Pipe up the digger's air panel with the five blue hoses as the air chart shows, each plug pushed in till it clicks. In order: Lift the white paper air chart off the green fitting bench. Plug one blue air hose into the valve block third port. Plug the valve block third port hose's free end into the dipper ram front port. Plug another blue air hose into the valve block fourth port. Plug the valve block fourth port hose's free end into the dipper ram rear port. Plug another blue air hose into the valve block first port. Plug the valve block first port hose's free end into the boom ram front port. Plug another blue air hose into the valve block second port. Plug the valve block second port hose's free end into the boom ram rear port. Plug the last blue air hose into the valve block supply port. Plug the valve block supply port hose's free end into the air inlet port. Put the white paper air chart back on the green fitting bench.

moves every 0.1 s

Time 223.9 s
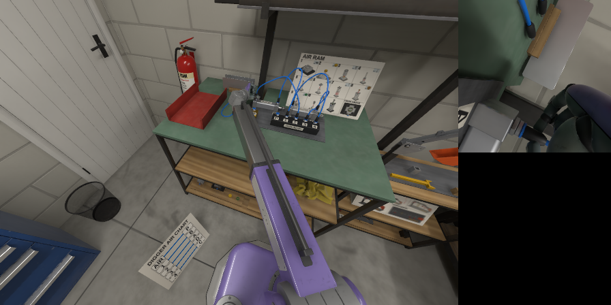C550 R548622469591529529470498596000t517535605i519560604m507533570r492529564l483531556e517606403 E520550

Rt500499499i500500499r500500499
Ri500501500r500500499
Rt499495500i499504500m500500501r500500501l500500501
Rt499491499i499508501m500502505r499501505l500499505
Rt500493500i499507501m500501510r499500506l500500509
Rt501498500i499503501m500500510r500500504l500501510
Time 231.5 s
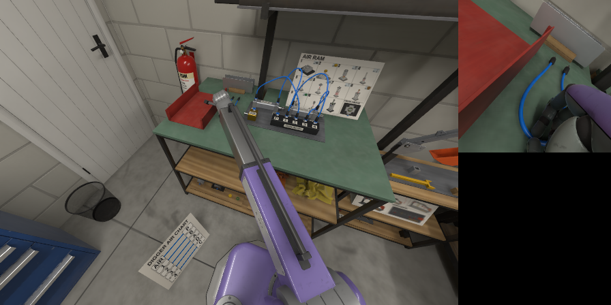C550 R495646440493600506536497593000t518538604i520554603m507536587r491531578l482532570e500600387 E520550

Rt500504500
Rt500503498i501496497r500500499
Rt501512492i502489491m500499497r500499496l501499497
Rt502519487i503484485m500498496l501499496
R501500499t503521486i504482484m500498496r500499496l502499496
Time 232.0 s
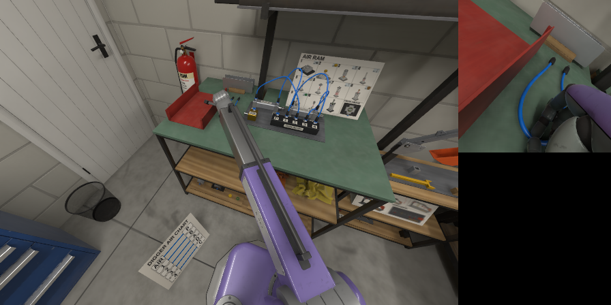C550 R495646440493600506536497593000t518539604i520552603m507535584r492531576l482531568e500600386 E520550

R501499497m500498496r500499496l502500496
R500499493t503520485m500498496r500499496l502500496
R499498486500499500500m500499496r500499496l501499496
R498498477500498500500m500499496r500499496l500499496
R497498469500497501500t503520485m500499496r500499496l500499497
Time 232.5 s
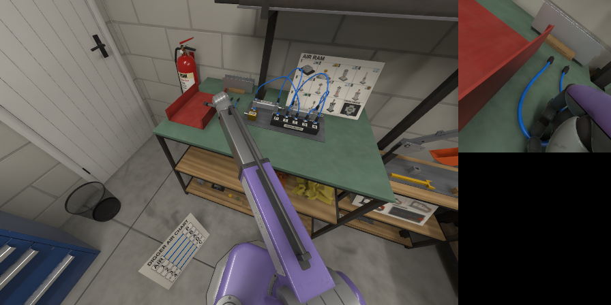C550 R494646435493600506534497594000t518539604i520553603m507533578r492529571l484530561e500600381 E520550

R497498463500496501500m500499496r500499496l500500497
R498498460500495500500m500499496r500499496
R499498459500495500500m500500496r500500496
R501499458500494500500l500501499
R505499459500492500500m500500497r500500497
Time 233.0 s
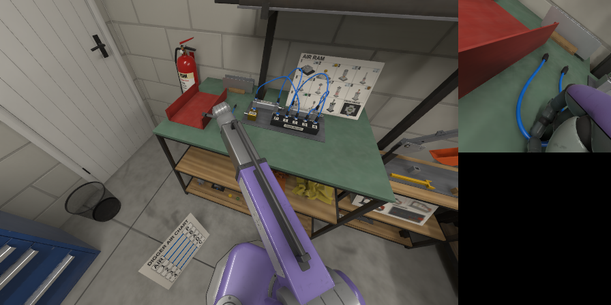C550 R493646414492600506526496597000t518539604i520553603m507532572r492528566l483531557e503601360 E520550

R509499460499491500500m500501498r500500497
R513499461499489500500
R516500463499488500500r500501498
R520499465500488500500
R524499467500487500500
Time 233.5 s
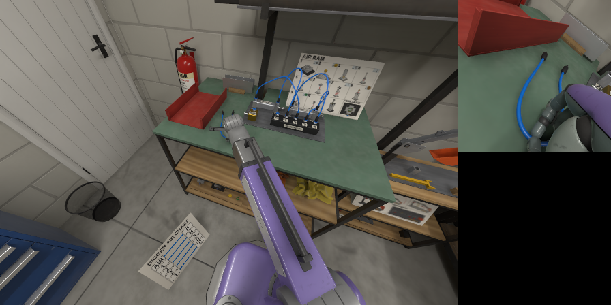C550 R500646393491600504506496600000t518539604i520553603m507533570r492529564l483531556e515602340 E520550

R526499471499487500500
R526499477499488500500
R522499483500490500500
R516500489500493500500
R509500494499496500500
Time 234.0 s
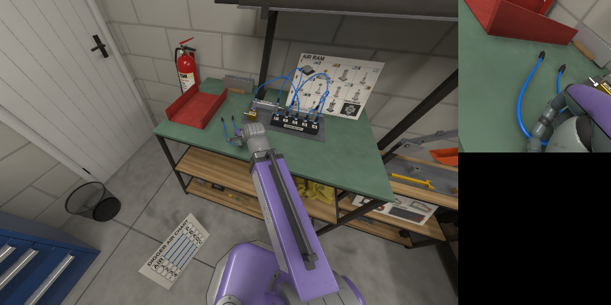C550 R512646382491600503486496599000t518539604i520553603m507533570r492529564l483531556e529602330 E520550

R503499497
hold
hold
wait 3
R501500500
hold
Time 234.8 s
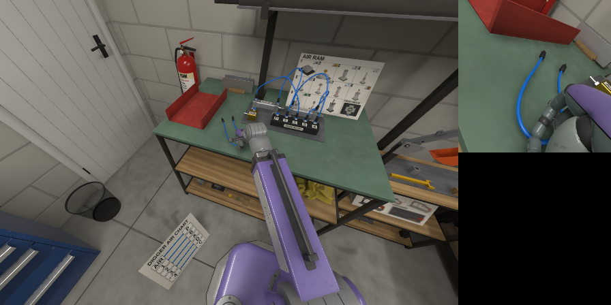C550 R512646381491600501484497599000t518539604i520553603m507533570r492529564l483531556e530602330 E520550

hold
hold
R501500499t502517489i504485487m500500501r499500500l500500502
Rt500502498i500500497m500501504r499501504l500501504
R501500500t498485504i497520503m500500511r500501506l500501511
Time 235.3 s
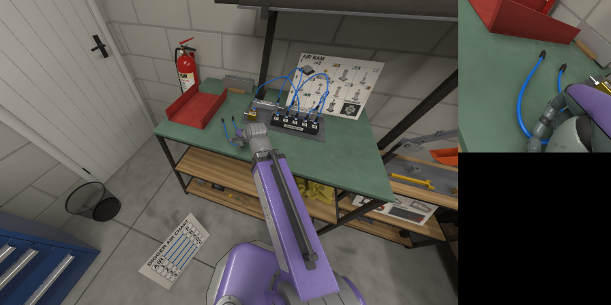C550 R512646381491600501484497599000t518539604i519554603m507533573r492529567l483532559e530602330 E520550

Rt497478503i496524504m500501512r500502511l500500509
Rt497475503i496525504m499503510
Rt498479501m499503506
Rt499484500i499509500m500502504r499501503l500501505
Rt500486499i500501500m500501502
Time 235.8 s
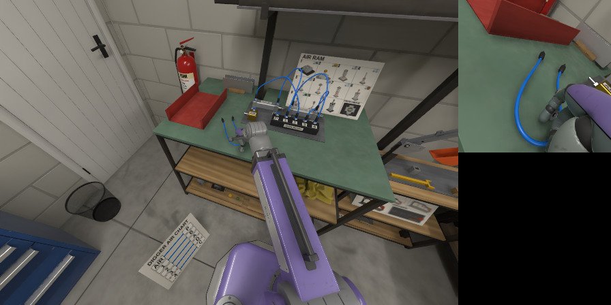C550 R512645382491600501484497599028t514517607i515583607m506536586r491531578l482532569e530601330 E520550

Rr500500501l500501502
Ri500498500l500501501
Rt501490498
Rt502490498i500499500l500500501
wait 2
R500503497t503492497
R500500496
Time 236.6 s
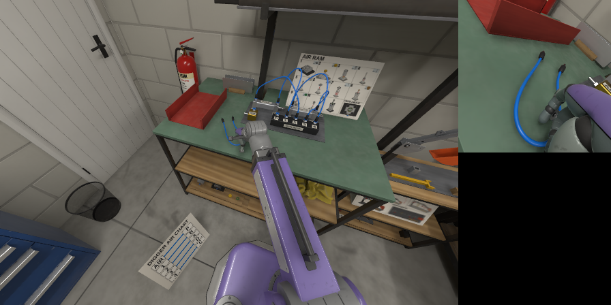C550 R512645382491600500484498599032t514512608i516581607m506536587r491531579l482532570e530601331 E520550

R499494495t503495497
R498486495
R498479495t500503498
R497477495t499505499
R497480497t499505499
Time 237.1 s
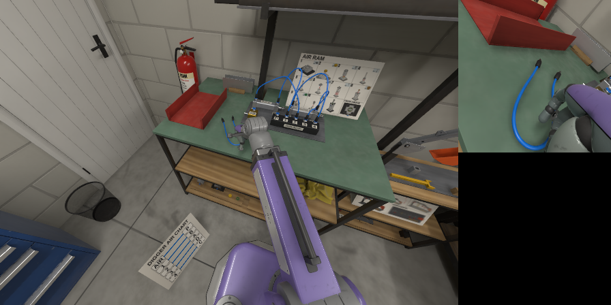C550 R511637379491600501484497599031t516512608i516581607m506536587r491531579l482532570e529595328 E520550

R498486498
R499492499
hold
hold
hold
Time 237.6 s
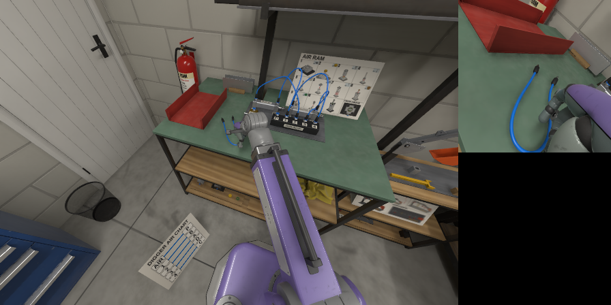C550 R510634379491600501484497599029t516515607i516581607m506536587r491531579l482532570e528592328 E520550

R500501504498504501500t501504499i501497498
R498502509496509501500t501507497i501493498
R494503517493517501500t501509497i501490499
R491504525491525501500t501509498
R489504531491532500500t500505499i501494498m500500499r500500498l500500499
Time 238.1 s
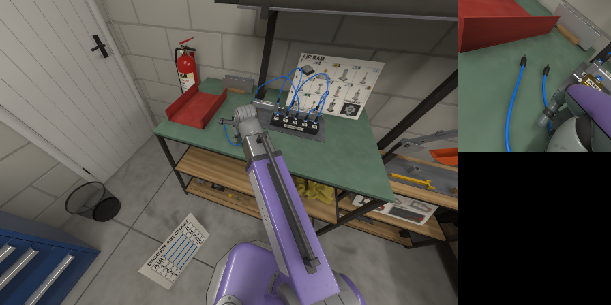C550 R507636388488599493515509598014t517525604i517571606m506536587r491531579l482532570e521591338 E520550

R488503534493536500500t500499500i500498500m500500501r500500499l500500501
R486500536496539499500t500501500i500498500m500500501l500500501
R485498536499540497500t500502500
R485496535503539496500t500504499i501494498m500500499r500500499l501500500
R485494533507538495500t501511496i503486494m500498496r500499496l501500497
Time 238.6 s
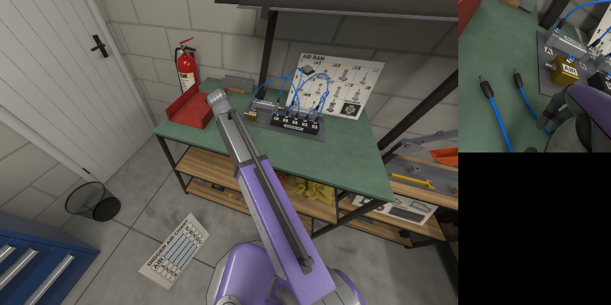C550 R499635407487599500577510563008t517528604i518566604m506536587r492531578l482532570e499589362 E520550

R486492529509534495500t500500499i500499500m500500499r499500500l500501500
R487492524509529495500t500498501i499505502m500501501r500500501
R491493516508521496500t500495502
R494495510506513497500l501500501
R498497504
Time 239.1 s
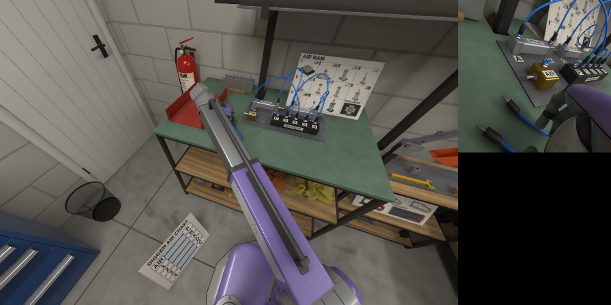C550 R495632418498599516596498528009t518528604i518567605m506537587r492531578l482533570e481589376 E520550

hold
R500499499500500500500
hold
R500500500
R500503503
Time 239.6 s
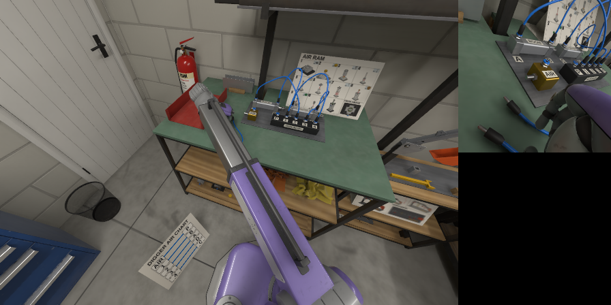C550 R494633418498599516596497527009t518528604i518567605m506537587r492531578l482532570e481589377 E520550

R499507508501501501500
R498513514
R497518518502502500500
R497519517
R498517512502501501500
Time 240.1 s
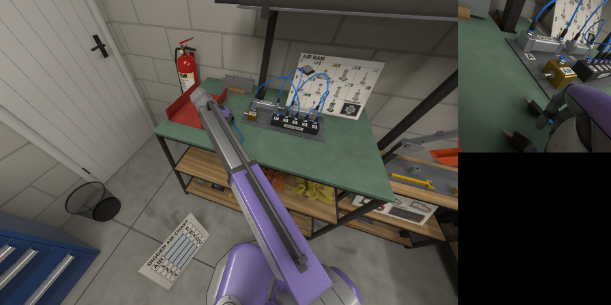C550 R493641427498598519597497525009t518528604i518567605m506537587r492531578l482532570e479596384 E520550

R500514506
R501511501
R501508499500500500500
R501505499
R501502499
hold
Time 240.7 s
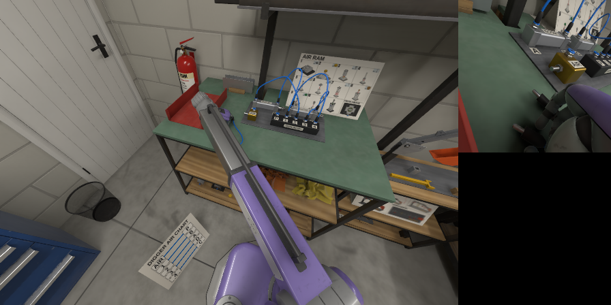C550 R493646428497598519597498524009t518528603i518567605m506537587r492531578l482532570e479601385 E520550

hold
Rt499503501i500497500
Rt499505501i500496500
R500500499i500495500
Ri501495499
Rt500502500i501495499
Rt500502500i501495499
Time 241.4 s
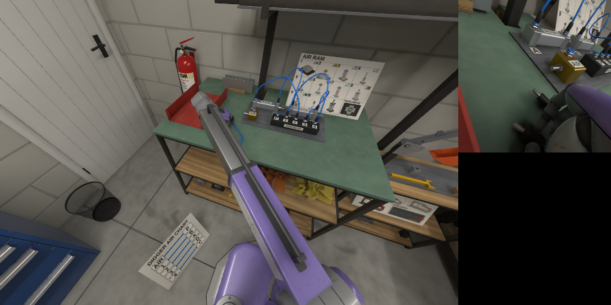C550 R492646428497598519597498524001t517532604i519561604m506537587r492531578l482532570e479601385 E520550

Rt500502500i500495499
Rt500502499i500497498r500500499
Rt501510495i502491494m500498497r500499496l501499498
Rt502516491i504484488m500498496l501499496
Rt502518490i504483487m500498496r500499496l502499496
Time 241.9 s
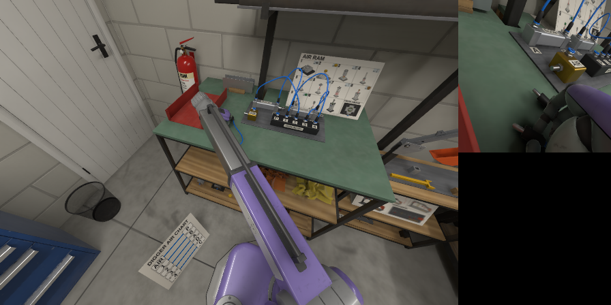C550 R492646428497598519597498524000t518535603i519558603m506535584r492531576l482532568e479601385 E520550

R501500500t502519489i504481486m500498496r500499496l502499496
Rt502519488i504482487m500498496r500499496l501499496
Rm500499496r500499496l501499496
Rm500499496r500499496l501499496
R501498500m500499496r500499496l501500497
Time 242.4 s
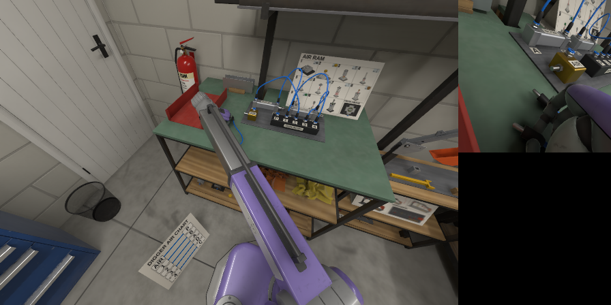C550 R492646428497598519597498524000t518536604i519558603m506533578r492529571l484530561e479601385 E520550

R501496499m500499496r500499496
R501491499t502517488i504483487m500499496r500499496l500501498
R501484498499498500500t501512492i503486491m500499496r500500496l500500498
R502477497498495500500t500508495i502490495m500499496r500500496l500500498
R503470496497492501500m500500497l500501498
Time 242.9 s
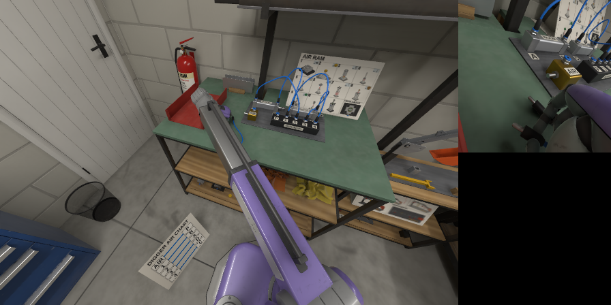C550 R493640427497598517596498528000t518536604i519558604m507531572r492528566l483530557e480595384 E520550

R505463493496488501500i502489494r500500497l500501499
R506457490495484501500i501489493m500501499
R507453487495479501500
R509450484494474500500
R511451481494470499500
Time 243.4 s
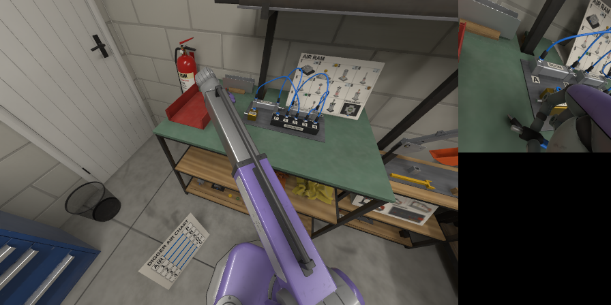C550 R496617421492599506581503558000t517536604i523558605m507532570r492528564l483531556e489574377 E520550

R513452480495468498500t502510493i499487491r499501499l501500501
R516456480496467497500t502512492i499486490
R519461480496466495500t503514490i501484488
R521466481497465493500t502516489i503482487
R524470483498464492500t502517488i504481486
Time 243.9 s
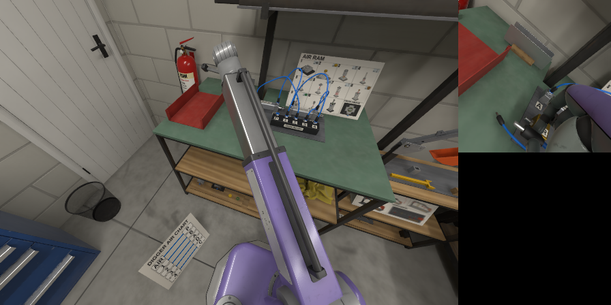C550 R505595411500600494531505595000t518536604i519558604m507532570r492529564l483531556e507554364 E520550

R528474484499463491500t502518487i504481485l500500501
R530479485501463489500
R531481486503463487500
R532481487504463486500
R531481488506463486500
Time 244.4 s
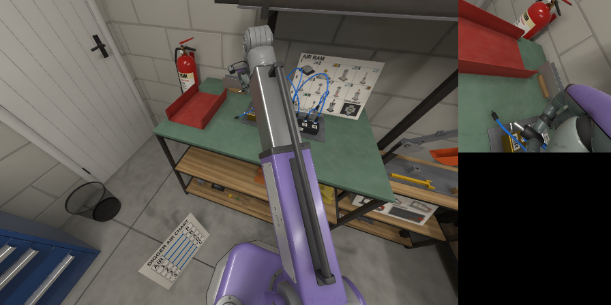C550 R521583403524597505464504593000t518537604i519558604m507532570r492529564l483531556e527546355 E520550

R530479488509464485500
R530479488511465484500
R529478489513467483500
R527477490515468482500
R525476490516469482500
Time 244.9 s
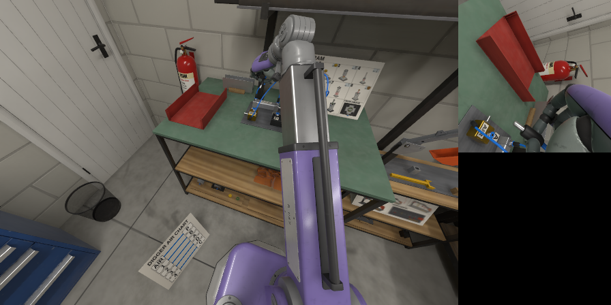C550 R537571399536581546416507553000t518537604i519558604m507532570r492529564l483531556e545541344 E520550

R522477491516472483500
R520478492515476484500
R516481493513481486500
R512485494511485489500
R509489495509489492500t501514490i503484488
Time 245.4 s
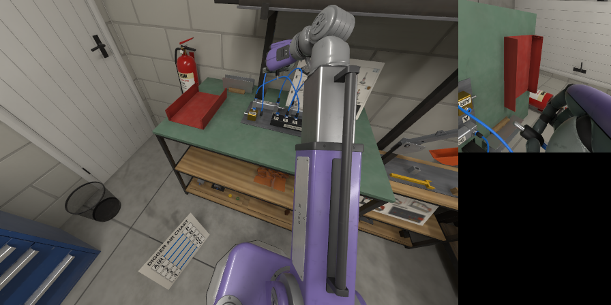C550 R545560396529556578405523518000t518537604i519558604m507532570r492529564l483531556e556538335 E520550

R507493497506493495500t501512492i503486490
R504496498503497497500t500509494i502488492m500500499r500500498l501500500
Rt500507495i502490494
Rl501500501
R501499499r500500499
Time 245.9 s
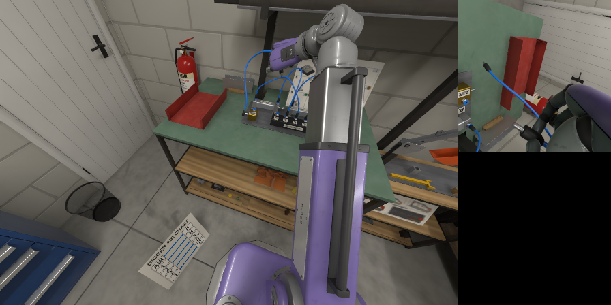C550 R547558396526550583405528513000t518536604i520559605m507532569r492529563l483531556e558538334 E520550

hold
hold
hold
hold
hold
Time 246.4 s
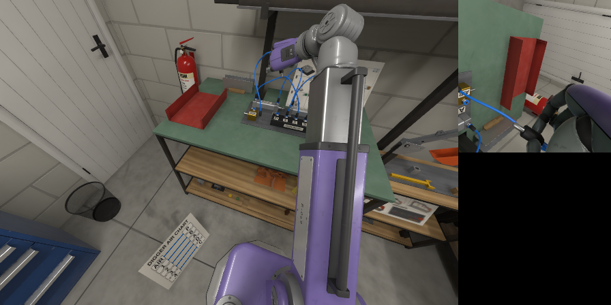C550 R547558396526550583405528514000t518536604i520559605m507532569r492529564l483531556e558538334 E520550

hold
hold
hold
hold
hold
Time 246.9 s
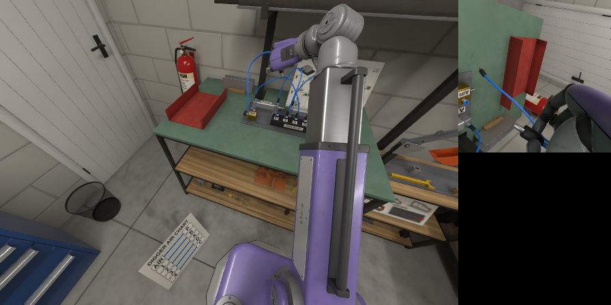C550 R547558396526550583405528514000t517536604i520559605m507532569r492529564l483531556e558538334 E520550

hold
hold
hold
hold
hold
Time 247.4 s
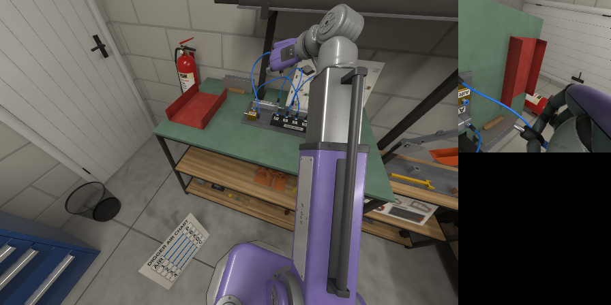C550 R547558396526550583405528514000t517536604i520559605m507532569r492529564l483531556e558538334 E520550

hold
hold
hold
hold
hold
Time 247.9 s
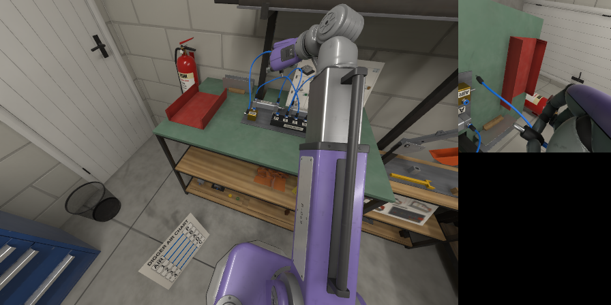C550 R547558396526550583405528514000t517536604i520559605m507532569r492529564l483531556e558538334 E520550

hold
hold
Rt502507495i501489493m500500501
hold
hold
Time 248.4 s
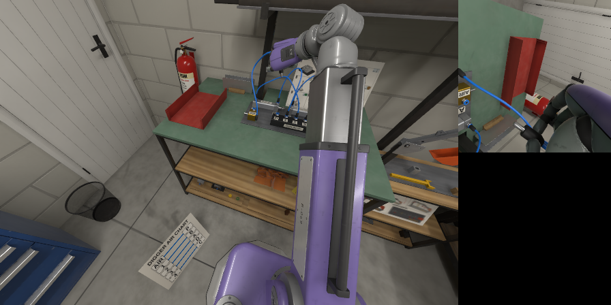C550 R547558396526550583405528514000t518536604i519558604m507532570r492529564l483531556e558538334 E520550

hold
hold
hold
hold
hold
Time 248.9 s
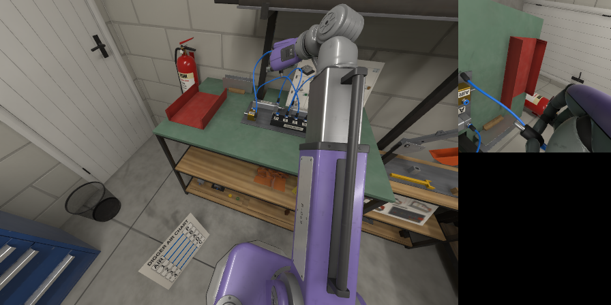C550 R547558396526550583405528514000t519536604i519558604m507532570r492529564l483531556e558538334 E520550

hold
hold
hold
hold
hold
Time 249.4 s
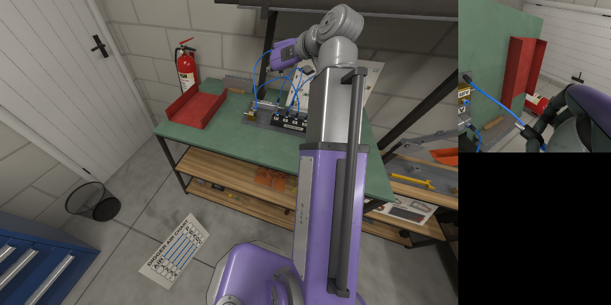C550 R547558396526550583405528514000t519536604i519558604m507532570r492529564l483531556e558538334 E520550

hold
hold
hold
hold
hold
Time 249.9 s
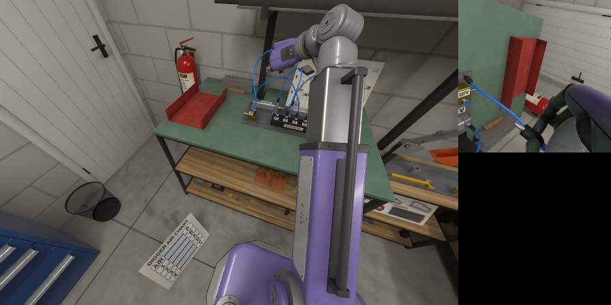C550 R547558396526550583405528514000t519536604i519558604m507532570r492529564l483531556e558538334 E520550

hold
hold
hold
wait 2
R501504500
R500510501
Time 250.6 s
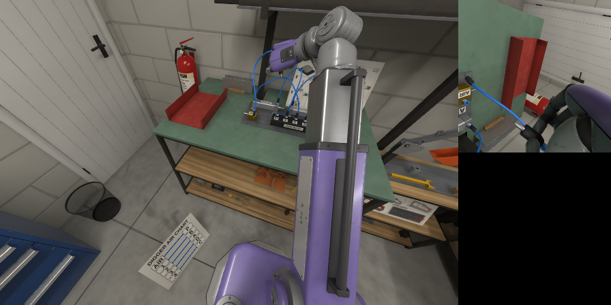C550 R547559396526550583405528514000t519536604i519558604m507532570r492529564l483531556e558539334 E520550

R500520503
R499530504
R499538505501499501500
R499543507502498501500t500509494i503487491
R502546509505497502500t500511493i503485490
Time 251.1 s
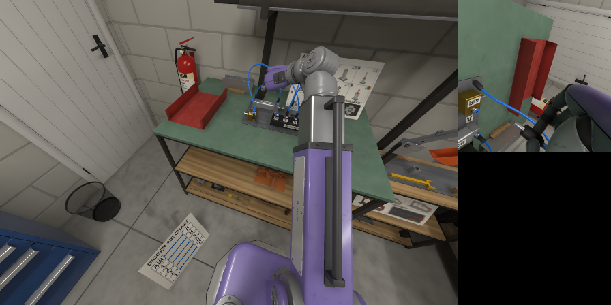C550 R546578400524548584404526512000t518536604i519558604m507532570r492529564l483531556e558555335 E520550

R504549510508496504500t501513492i504484488
R509552511511496505500t501515490i504482486
R515552512514497506500t501517489i504481485
R521547513514502506500t502518488i505481485
R525543515513508506500
